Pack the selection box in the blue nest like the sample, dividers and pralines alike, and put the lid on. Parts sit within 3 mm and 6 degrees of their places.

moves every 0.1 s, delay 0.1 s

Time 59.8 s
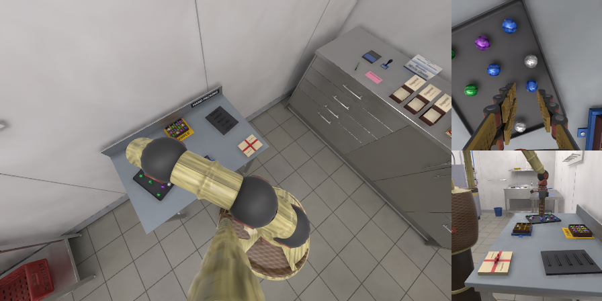C568 R398731311501600500581499558034e466586281

R464500500
R480500499
hold
R501497499
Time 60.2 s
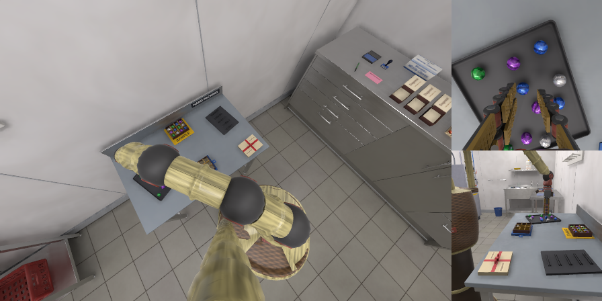C568 R385732311501600500581499558034e460595280

hold
hold
R501499500
R501499501 B500500502
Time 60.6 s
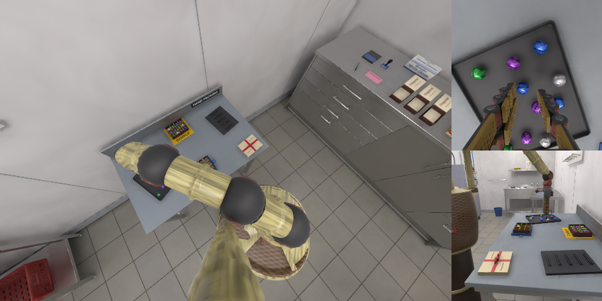C568 R385731312500600500581500558034e460595280

R503498503 B500500504
R505498505500501501500 B500500506
R506498508500502501500 B500500508
R506498510500502500500 B500500510
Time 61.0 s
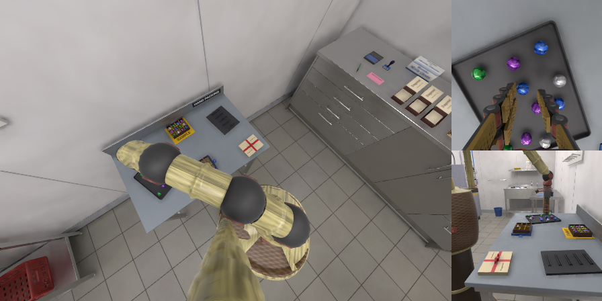C568 R386732314500600500582500557034e461595281

R507497512501502500500 B500500511
R508498514501503500500 B500500513
R510498516500503500500 B500500515
R511498517500503500500 B500500517
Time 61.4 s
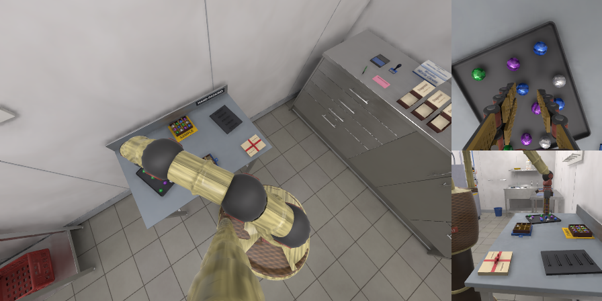C568 R389732320500600500584500554034e462594284

R512498519500504500500 B500500518
R513498520500504500500 B500500519
R514498521501504500500 B500500521
R515498522501504500500 B500500522
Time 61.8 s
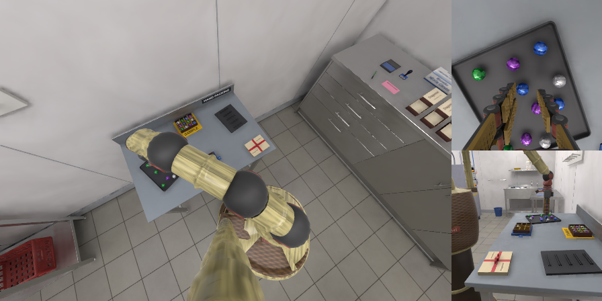C568 R394732328500600500587500549034e465594289

R516498522500504500500 B500500523
R518498523500505500500 B500500523
R519498523500505500500 B500500524
R519498524500505500500 B500500524
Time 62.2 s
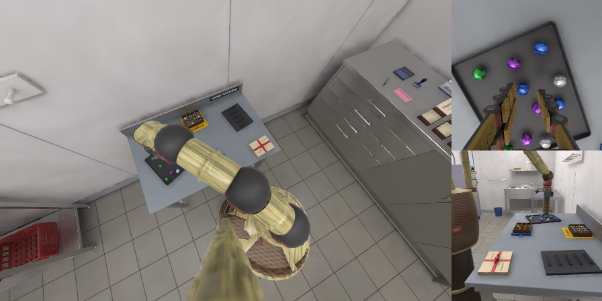C568 R400731339500600500590500543034e468594295

R519498524501505500500 B500500525
R519498523501505500500 B500500525
R520498522500505499500 B500500525
R521498521500504499500 B500500524
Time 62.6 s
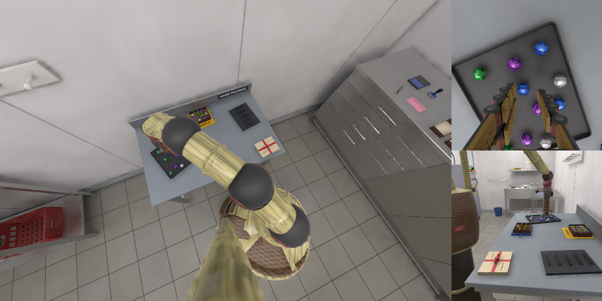C568 R408731349499600500593501537034e473593300

R520498521500504500500 B500500524
R520498521501505500500 B500500523
R520498519501505500500 B500500522
R520498518500504500500 B500500522
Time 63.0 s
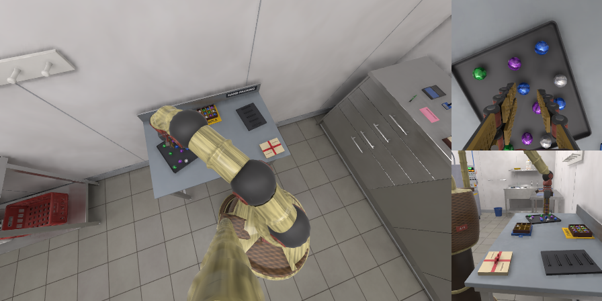C568 R416732358500600500595500530034e477593305

R518498517500504500500 B500500521
R518498516500504500500 B500500519
R517498514500503500500 B500500518
R516498512501503500500 B500500517
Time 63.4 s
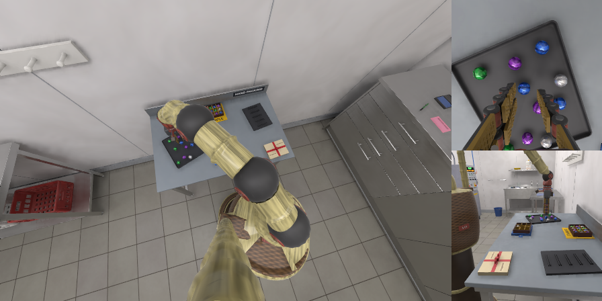C568 R424732366500600499597500525034e481593310

R514498510501503500500 B500500515
R513498509500503500500 B500500513
R511497509500502500500 B500500511
R509498507500502500500 B500500509
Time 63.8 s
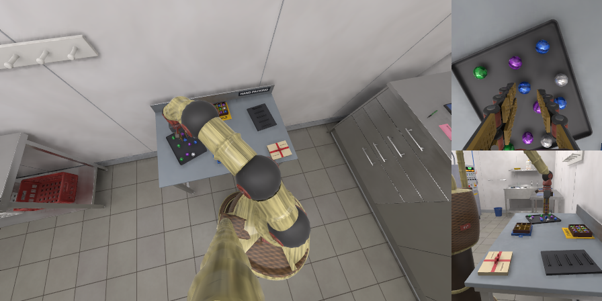C568 R429732371500600500598500520034e484593313

R508498505 B500500507
R506498502 B500500506
R504498501
B500500502
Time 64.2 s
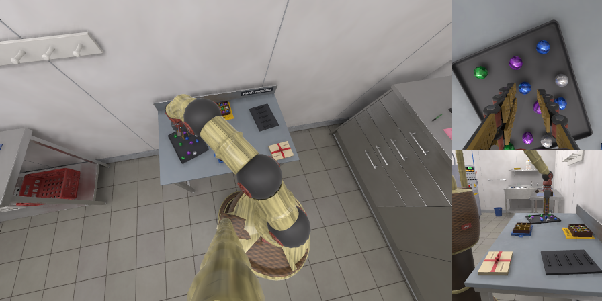C568 R432732373500600500598500519034e486593314

R502498499
hold
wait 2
R499500501500503500500
R498502502500505500500
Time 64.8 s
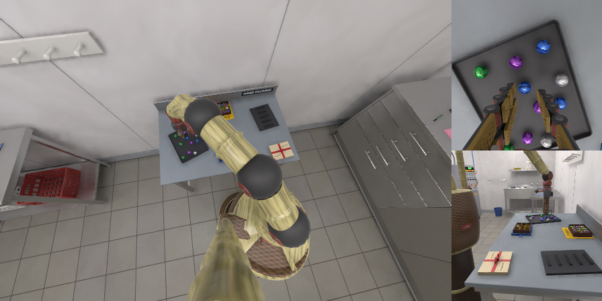C568 R432732373500600500598500519034e486593314

R497503503500505500500
R497502502500504500500
R499500501501503500500
hold
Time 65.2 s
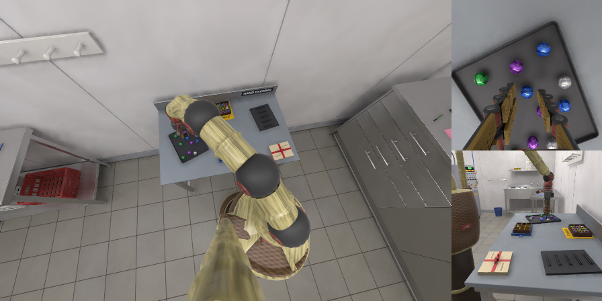C568 R431733375500600499599500512034e485596315

hold
R501498498500500500500
hold
R501502499
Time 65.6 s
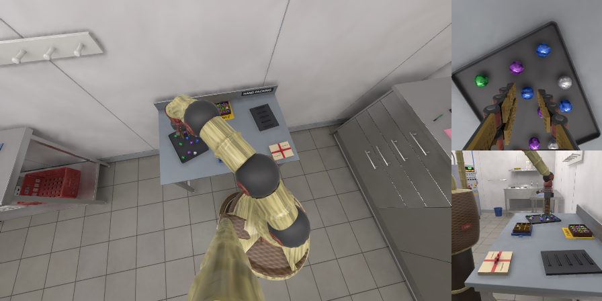C568 R431734375500600500599500511034e485596315

R501509499
R502514499
R502513499
R501507500
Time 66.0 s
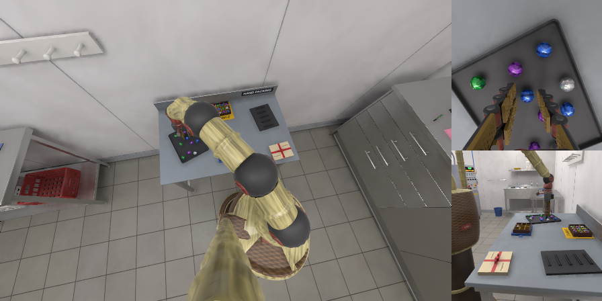C568 R431738375500600500599500511034e484599316

R501502498
hold
hold
R501498499
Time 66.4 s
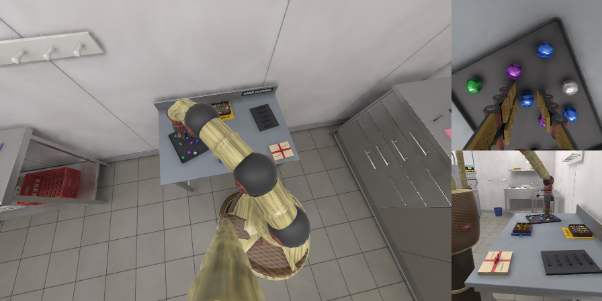C568 R431740375500600500599500511033e484600316

R501499499500500500487
hold
hold
hold
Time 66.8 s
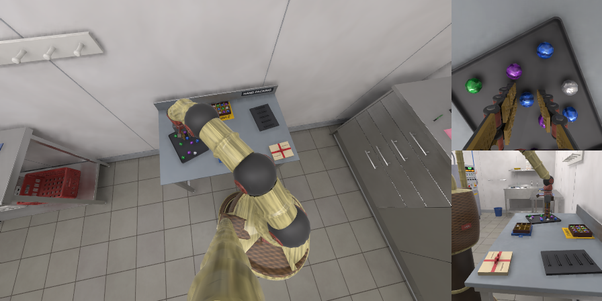C568 R431740375500600500599500511034e484601316

hold
hold
hold
hold
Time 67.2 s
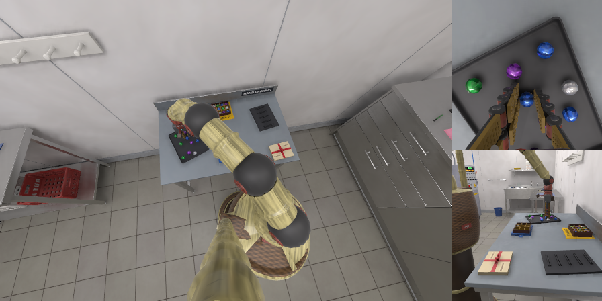C568 R431740375500600500599500511023e484601316

R501493499500500500497
R501485499
R506477497
R518472492
